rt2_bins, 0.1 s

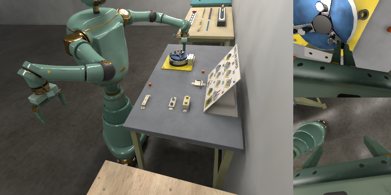R 162 -580 274, 0 0 -100, 0 -100 0, 110. L 433 532 104, 0 0 -100, -24 97 0, 8. Base. Camera 855 -909 805, -40 67 -63, 89 44 -10

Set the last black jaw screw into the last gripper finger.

0 128 128 128 128 128 128 0 128 128 128 128 128 126 212 128 128 128
